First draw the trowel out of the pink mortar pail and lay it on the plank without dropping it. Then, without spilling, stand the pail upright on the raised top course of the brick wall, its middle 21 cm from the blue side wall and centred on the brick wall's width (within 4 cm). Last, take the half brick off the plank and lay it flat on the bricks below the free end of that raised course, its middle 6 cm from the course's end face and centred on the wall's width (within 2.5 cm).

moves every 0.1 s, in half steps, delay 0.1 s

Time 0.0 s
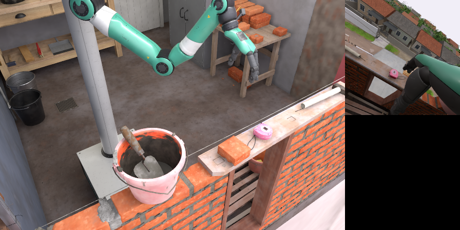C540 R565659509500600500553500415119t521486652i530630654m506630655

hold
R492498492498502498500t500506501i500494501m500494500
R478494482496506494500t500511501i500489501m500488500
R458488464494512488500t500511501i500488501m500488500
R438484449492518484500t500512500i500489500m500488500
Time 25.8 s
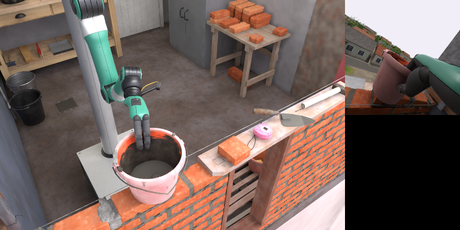C540 R468680428508585447513447416006t521544654i530571655m506572655

Rt503523491i499485494m500490496
Rt503523491
Rm501491496
Ri500490496
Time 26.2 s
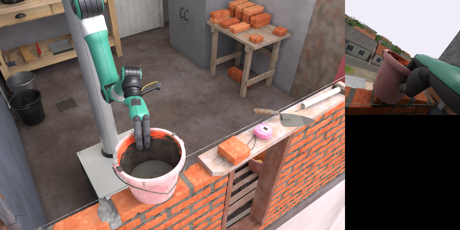C540 R468680428508585448513447416001t521546653i529566653m505571654

Rm501491496
R500498502498502500500
hold
hold
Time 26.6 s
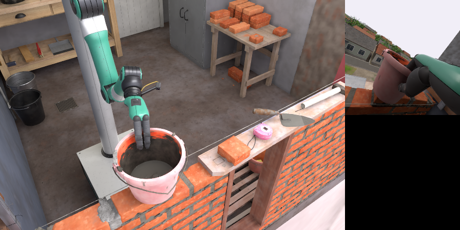C540 R468680428507585448512448416001t521547653i530566653m506571654

hold
R500492502492500498500
R500484502488500496500
R498472504482500494500
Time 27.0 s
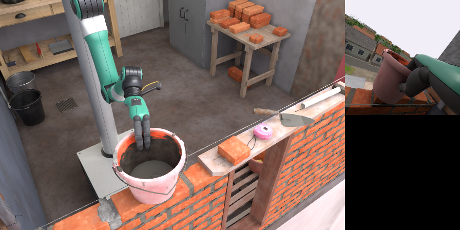C540 R469680428508585447512447416001t521546653i530566653m506571654

R498456506476500492500
R498438506478500494500t504526490i499492497
R500428504484500496500t505528490i499494498m500494497
R498426504488500496500
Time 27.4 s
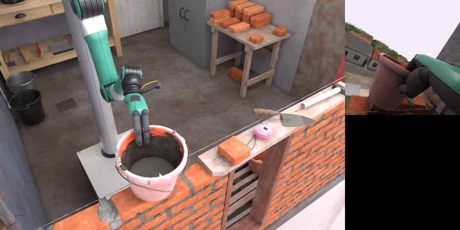C540 R468673428510579439510439422007t517539654i530564652m506569654

R498442504t511532489i500494498
R498466502490500496500
Rt512533488
hold
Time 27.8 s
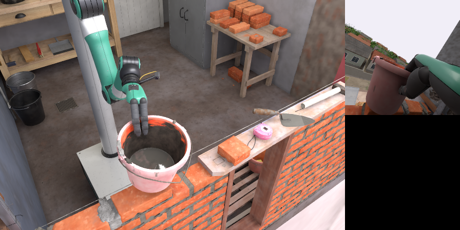C540 R468665429510578438510437423009t516538654i530566653m506569655

hold
Rt512533489
hold
R500488502490500496500
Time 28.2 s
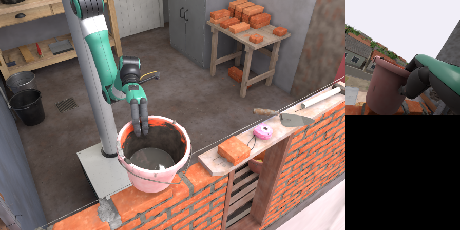C540 R468665429510578438510437423009t516538654i530566653m506569655

hold
R498488502t513533488i499493498
R498490502
R500490502490500496500
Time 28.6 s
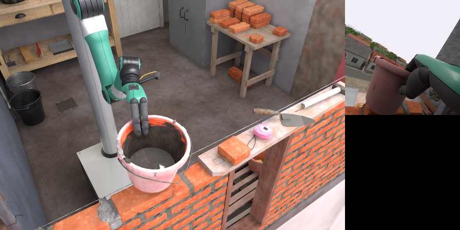C540 R468664428511577438510437423010t517538654i530567653m506569655

R500490502488500496500t514533489m500494497
hold
hold
hold
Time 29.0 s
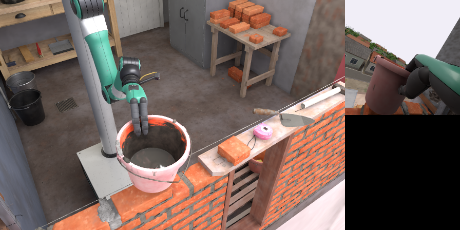C540 R468664428511576436510435424010t518538654i529567653m506569655

hold
R498490502490500496500
Rt513534488m500495497
hold
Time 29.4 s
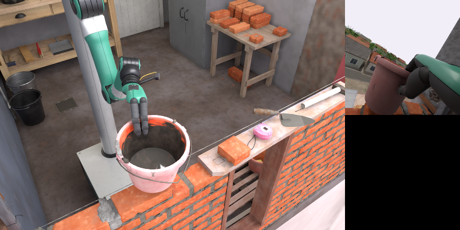C540 R468664428511576436510435425010t519537654i529567653m506569655

hold
hold
hold
hold
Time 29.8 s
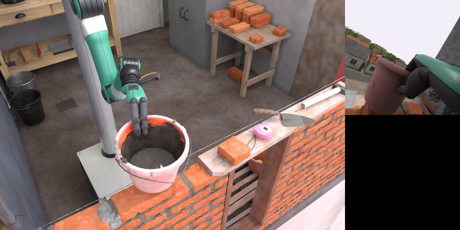C540 R468664428511576436510435425011t520537655i529567653m506569654

hold
Rt512535487i500493498
hold
hold
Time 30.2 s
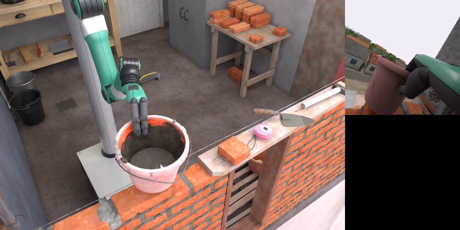C540 R468664428511576436510435425011t521537655i529568654m506569654

hold
hold
hold
hold
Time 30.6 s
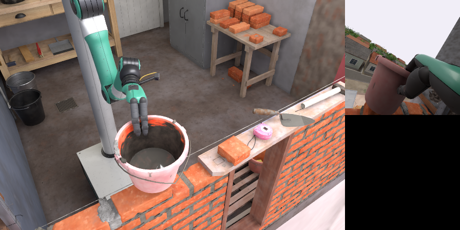C540 R468664428511576436510435425011t521537655i530569654m506569654

hold
hold
hold
hold
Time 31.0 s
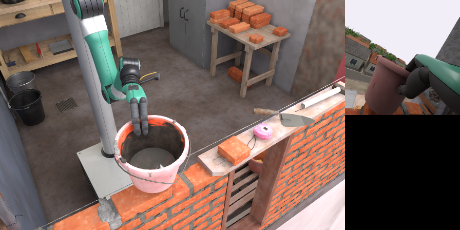C540 R468664428511576436510435425011t521537655i530569654m506569654

Rt511535487m500496498
hold
hold
R488492494
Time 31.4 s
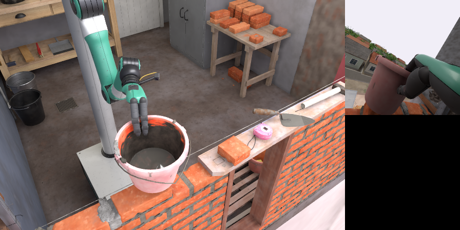C540 R468664428511576436510435425011t521537655i530569654m506569654

R474492484
R454490472
R438490461
R426490451
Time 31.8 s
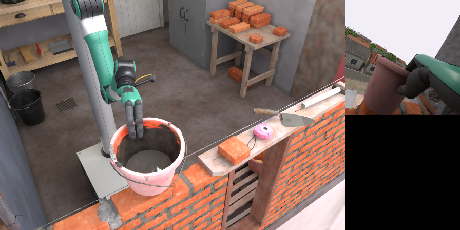C540 R461664423511576436510435425012t522537655i530569654m505570655

R419490447
R415490447t509535487
R415490445
R415488445
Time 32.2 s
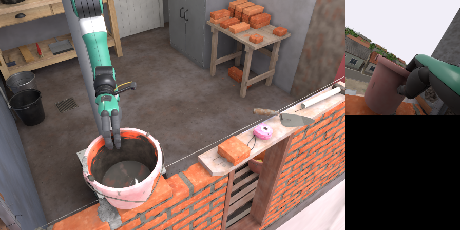C540 R443664411511576436510435425012t521537655i530569654m505569655

R417490445
R417490445
R417492447
R424496453
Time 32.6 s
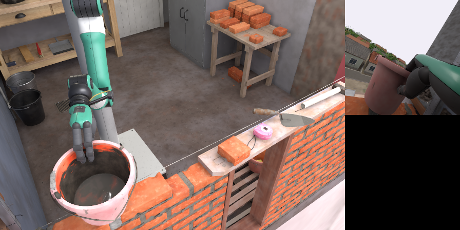C540 R427664399511576436510435425012t521537655i530569654m505569655

R436504459492500496500
R456514470496500498500
R472522482498502498500
R486528492498502498500
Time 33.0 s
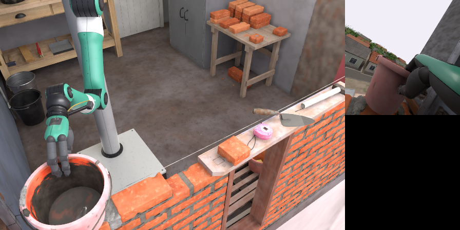C540 R412668389511577438510437423011t521537654i530569654m505569654

R494532496498500500500
R498528500498500500500
R500526500498500498500
R502520498498500498500t508534487i500494498
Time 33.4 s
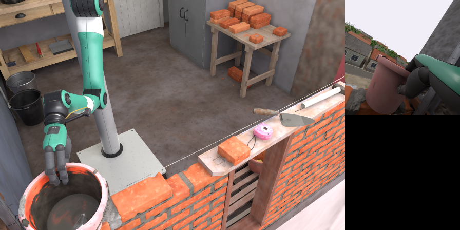C540 R410674388510579440511439422010t522538654i530568654m505569655

R504516498
hold
Rt506533487
R502512496506500502500t505525492i500496499m500496498
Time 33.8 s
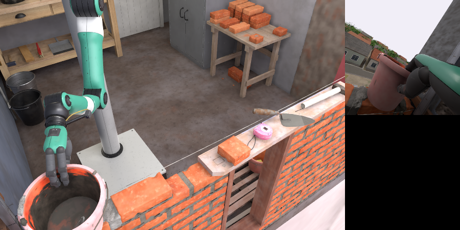C540 R410676388510579440510439421006t523542653i530567653m505570655

Rt501507498i500499500m500498499
Rt500497501i500501500m500499500
Rt500496501m500501500
Rt500496500i500502500
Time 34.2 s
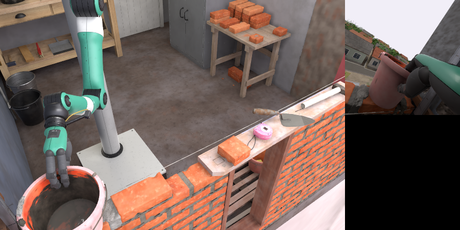C540 R410677388509581442511441420007t522541654i530567653m505571655

Rt501497499i500503500m500503499
R502506502t501495499i500507500m500507499
Rt500492500i500512501m500510500
Rt499495500i500511501
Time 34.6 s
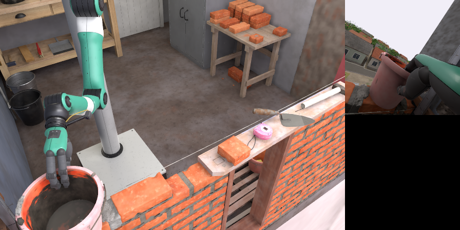C540 R411678388509581442511441420017t523536653i530572653m505576654

Rt499498500
Rt499501500i500503501m501502500
hold
hold
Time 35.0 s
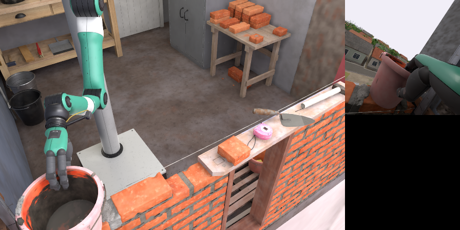C540 R411678388509581442511441420029t522533653i530581654m505582655

hold
hold
hold
R500502500
